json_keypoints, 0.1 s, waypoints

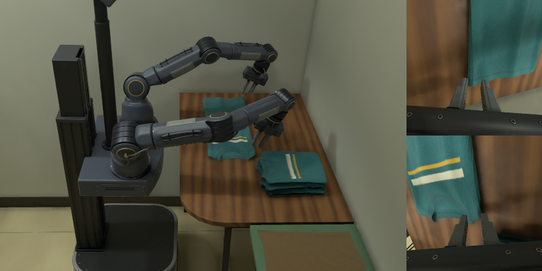R 564 -40 59, -37 1 -93, 93 -3 -37, 22. L 562 386 58, -37 4 -93, -93 5 37, 22. Base. Camera 267 -1585 1163, 4 82 -57, 100 -3 3
{"right": {"points": [608.8, -40.7, 170.6, 544.2, -39.1, 67.2, 583.4, -40.6, 51.4]}, "left": {"points": [605.9, 381.3, 169.4, 542.4, 387.2, 65.6, 581.4, 385.3, 50.1]}, "base": [0.0, 0.0, 0.000]}

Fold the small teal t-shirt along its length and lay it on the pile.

{"right": {"points": [604.9, -40.8, 197.4, 536.0, -30.9, 95.9, 585.1, -42.8, 76.0]}, "left": {"points": [595.2, 363.2, 198.3, 531.3, 378.8, 94.3, 580.7, 367.0, 76.2]}, "base": [0.3, -0.1, 0.000]}
